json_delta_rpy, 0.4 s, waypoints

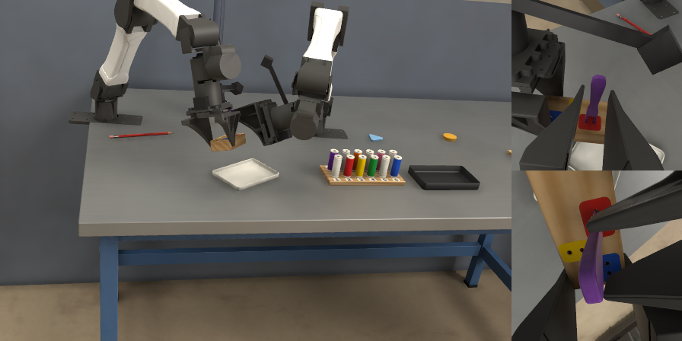R 419 8 114, 30 20 -93, 36 88 31, 50. L 366 36 168, -28 -83 -48, -86 44 -26, 25. Camera 1675 -85 690, -88 12 -45, 8 99 11

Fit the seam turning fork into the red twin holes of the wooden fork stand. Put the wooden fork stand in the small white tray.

{"right": {"position": {"x": -0.1, "y": 0.1, "z": 0.1}, "rotation": {"roll": 0.1, "pitch": 0.0, "yaw": 0.0}, "grip": 0.53}, "left": {"position": {"x": 2.8, "y": 2.1, "z": -0.3}, "rotation": {"roll": -0.3, "pitch": -0.8, "yaw": 0.0}, "grip": 0.37}}
